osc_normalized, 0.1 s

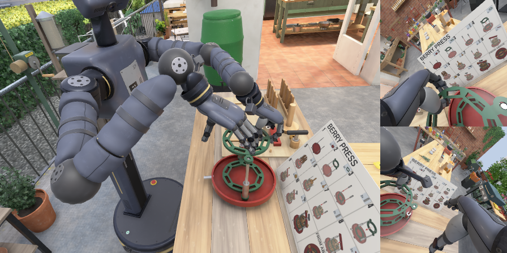R 538 -290 386, 0 0 -100, 100 0 0, 96, tips 15 -12 123, 21 106 124, 4 106 125, -13 107 122, -28 104 102. L 642 -96 247, -6 -2 -100, -98 -19 6, 17, tips 14 -30 124, 23 -61 125, 5 -62 125, -10 -43 56, -22 -42 51. Base. Camera 598 -703 745, -28 75 -59, 95 28 -10

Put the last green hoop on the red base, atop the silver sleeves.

[0.000, 0.000, 0.000, 0.000, 0.000, 0.000, -1.00, 0.000, 0.000, 0.000, 0.000, 0.000, 0.000, 0.000, 0.000, 0.000, 0.000, 0.000, 0.000, 0.000, 0.000, 0.000, 0.001, 0.002, -0.014, 0.000, 0.000, 0.000, 0.97, 0.000, 0.000, 0.000, 0.000, 0.000, 0.000, 0.000, 0.000, 0.000, 0.000, 0.000, 0.000, 0.000, 0.000, 0.000, 0.000, 0.000, 0.000]
